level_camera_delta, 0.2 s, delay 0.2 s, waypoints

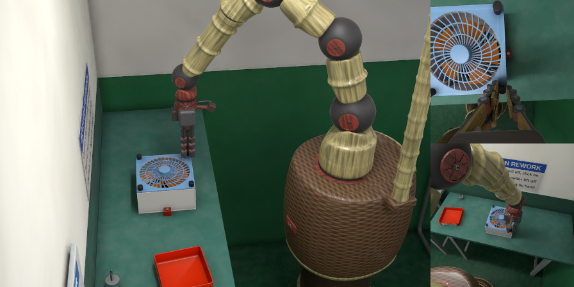R -91 1232 1669, 0 100 0, -11 0 99, 15. Base. Camera 1344, 0 59 81, 100 0 0

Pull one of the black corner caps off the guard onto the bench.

R500470501499500501492 B500499500
